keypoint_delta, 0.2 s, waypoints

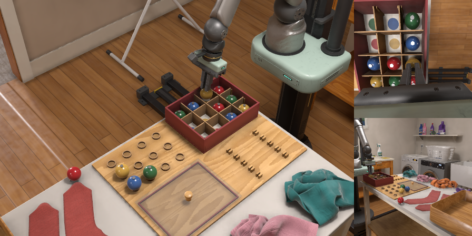R 89 1168 1295, -12 99 -12, -71 0 71, 8. Base. Camera 1275, -1 72 70, 100 1 0

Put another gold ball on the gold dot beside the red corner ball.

R501526499493500506504500494
